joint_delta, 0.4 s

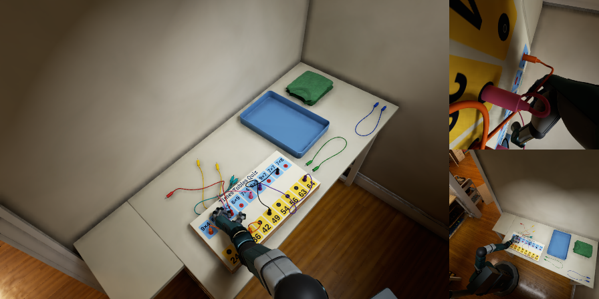R joints 93 25 127 -41 -68, 9 -584 78, -59 -64 -50, 71 -70 6, 40, tips 13 9 115, 15 85 116, 7 43 73. Torso joints 486. Base. Camera 185 -127 1098, -23 -57 -79, -88 46 -8

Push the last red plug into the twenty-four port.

R496483511506500501t502500500i500500500m500500500 B500500500
